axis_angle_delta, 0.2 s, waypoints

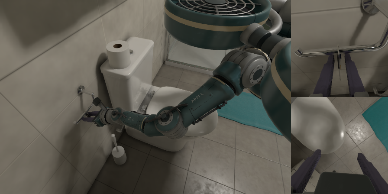R 305 -66 886, 0 0 -100, 0 -100 0, 80. L 307 663 674, 62 61 -49, 70 -71 1, 22. Camera -199 565 1277, 63 -25 -74, -38 -93 -1

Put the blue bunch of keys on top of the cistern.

right position: 0.0 0.0 0.0; rotation: -0.38 0.82 0.43 0.1
left position: 0.1 0.1 -0.1; rotation: -0.41 0.90 -0.16 0.1
